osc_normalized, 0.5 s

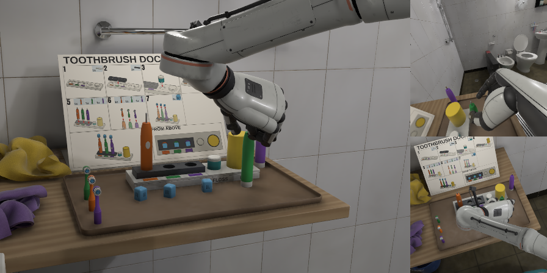R 545 -14 944, 56 -41 -72, -59 -81 0, 23, tips 21 36 177, 22 98 178, 9 62 105, -14 57 94, -30 55 84. Camera -197 671 1190, 77 -58 -26, -60 -80 3

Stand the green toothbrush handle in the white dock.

[0.067, -0.049, -0.174, 0.000, 0.000, 0.000, 0.66, 0.000, 0.000, 0.000, 0.000, 0.000, 0.000, 0.000, 0.000, 0.000, 0.000, 0.000, 0.000, 0.000, 0.000, 0.000]
